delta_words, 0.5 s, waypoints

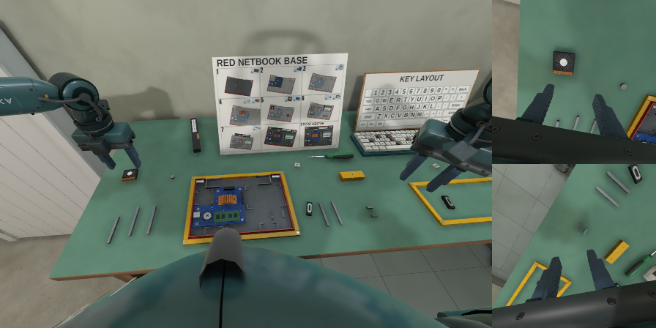R 366 326 250, 0 100 0, -80 0 60, 39. L -335 395 358, 0 100 0, 100 0 8, 59. Base. Head -5 48. Camera 1300, 0 74 67, 100 0 0

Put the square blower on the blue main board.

R right 0 L left 29 down 23 away 7 ccw 8 tipleft 1 B500500500
